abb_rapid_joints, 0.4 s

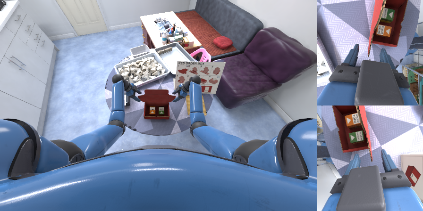R joints 3 21 82 30 -102 -86, 563 -130 167, 1 48 -88, 100 -1 1, 64. L joints 6 22 81 29 -104 -89, 565 158 168, -1 -47 -88, -100 1 0, 64. Torso joints 740. Base. Head 0 62. Camera 95 0 897, 47 0 -88, 0 -100 0
T_ROB_R: MoveAbsJ [2.7,20.7,82.2,29.5,-101.8,-85.9], vmax, fine, tool0;
T_ROB_R: g_MoveTo 64.4;
T_ROB_L: MoveAbsJ [5.6,22.1,80.6,28.8,-104.1,-89.2], vmax, fine, tool0;
T_ROB_L: g_MoveTo 64.0;
Set_torso [740.1];
Set_base [0.0,0.0,0.0];
Set_head [-0.1,62.0];

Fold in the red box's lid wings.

T_ROB_R: MoveAbsJ [2.7,20.8,82.1,29.6,-101.9,-85.9], vmax, fine, tool0;
T_ROB_R: g_MoveTo 9.3;
T_ROB_L: MoveAbsJ [5.6,22.2,80.5,28.8,-104.1,-89.2], vmax, fine, tool0;
T_ROB_L: g_MoveTo 16.0;
Set_base [-0.2,0.0,0.0];
